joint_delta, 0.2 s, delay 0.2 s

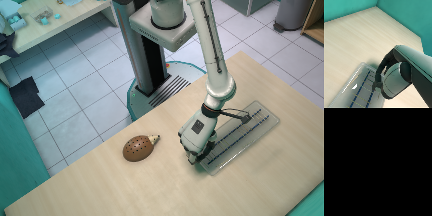R joints 30 40 96 -65 42 102, 594 -409 24, 13 3 -99, -13 -99 -5, 0, tips 25 57 153, 27 75 155, 9 62 102, -14 58 91, -30 56 82. Torso joints 520. Base. Camera 821 -728 954, -44 34 -83, 73 68 -11

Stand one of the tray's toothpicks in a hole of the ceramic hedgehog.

R504506505499476499500t500497502i499504503m500500503r500500503l501500502 B500500500
